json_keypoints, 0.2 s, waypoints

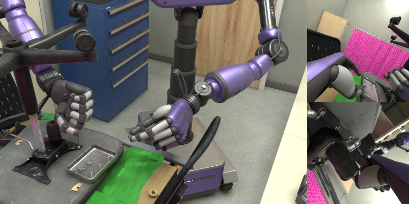R 645 -693 924, 95 -26 19, 31 90 -31, 0, tips 61 114 179, 36 73 111, 10 68 113, -17 66 102, -39 65 96. L 657 -449 839, -8 -91 -41, -97 17 -19, 24, tips 26 -47 218, 36 -117 220, 4 -76 130, -17 -70 115, -37 -68 104. Camera 1647 -705 1605, -81 26 -52, 29 96 2
{"right": {"points": [531.0, -661.6, 901.3, 641.6, -701.7, 927.0, 647.7, -683.8, 920.7], "thumb": [61.1, 113.6, 178.6], "index": [35.8, 73.5, 111.5], "middle": [9.8, 68.5, 113.2], "ring": [-17.0, 65.6, 102.2], "little": [-38.5, 65.1, 95.6]}, "left": {"points": [666.1, -339.3, 887.6, 635.6, -444.9, 834.8, 677.9, -452.2, 842.9], "thumb": [26.3, -46.8, 218.0], "index": [35.5, -117.1, 219.7], "middle": [3.6, -76.3, 129.5], "ring": [-17.1, -70.3, 115.5], "little": [-37.3, -68.0, 104.4]}}

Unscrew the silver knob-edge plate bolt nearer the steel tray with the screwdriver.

{"right": {"points": [533.0, -679.9, 886.2, 645.1, -702.8, 923.7, 649.7, -685.4, 915.2], "thumb": [60.6, 114.6, 178.0], "index": [35.9, 71.5, 108.5], "middle": [8.7, 79.0, 107.0], "ring": [-17.0, 65.5, 102.1], "little": [-37.9, 66.0, 95.0]}, "left": {"points": [666.7, -340.8, 886.8, 636.0, -446.3, 833.8, 678.5, -453.7, 842.0], "thumb": [26.4, -46.8, 218.0], "index": [33.5, -117.4, 219.6], "middle": [3.2, -76.5, 129.8], "ring": [-17.2, -70.4, 115.2], "little": [-37.0, -68.4, 103.9]}}
